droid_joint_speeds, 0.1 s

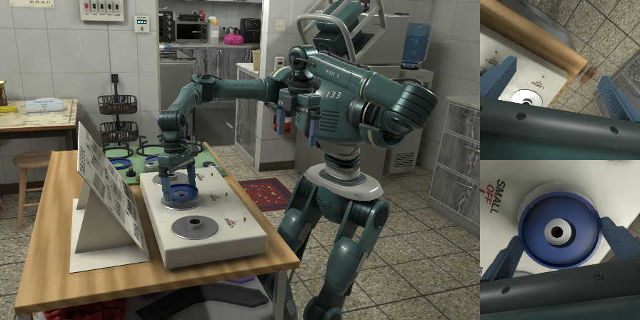R joints 94 22 -102 66 -75 80 -68, 561 -109 104, -6 12 -99, 93 36 -1, 103. L joints 113 39 -80 118 118 -102 84, 332 118 297, 0 0 -100, 0 100 0, 110. Torso joints 415. Base. Camera 1144 882 632, -59 -73 -35, -79 62 4

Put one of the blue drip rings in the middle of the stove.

[-0.02, 0.04, -0.01, 0.08, -0.02, -0.04, 0.04, 0.15, -0.01, 0.01, 0.00, 0.01, -0.01, 0.01, 0.00, 0.00, 0.004, 0.000, 0.000, 0.00]
